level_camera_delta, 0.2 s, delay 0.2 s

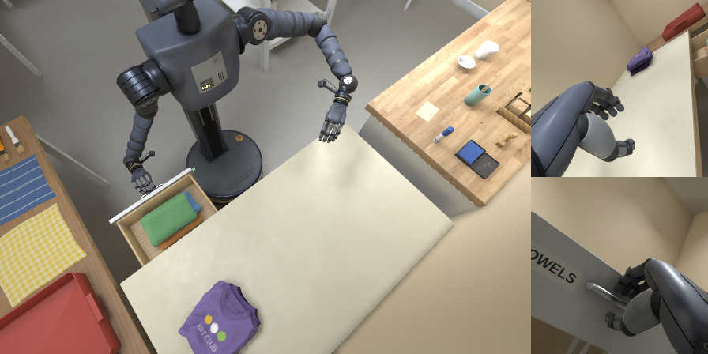R -498 1123 400, 59 36 -72, 23 -93 -28, 34, tips 15 22 124, 21 71 126, 4 72 125, -12 72 122, -28 73 109. L 257 898 563, -21 85 -49, 33 53 78, 47, tips 15 -16 124, 21 -78 126, 4 -77 126, -13 -78 122, -28 -80 109. Base. Camera 1839, 2 92 38, 100 -2 0

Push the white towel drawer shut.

R500500500500500500487t500506500i500490500m500494500r500492500l500492500 L500500500t500500500i500500500m500500500r500500500l500501500 B500500500
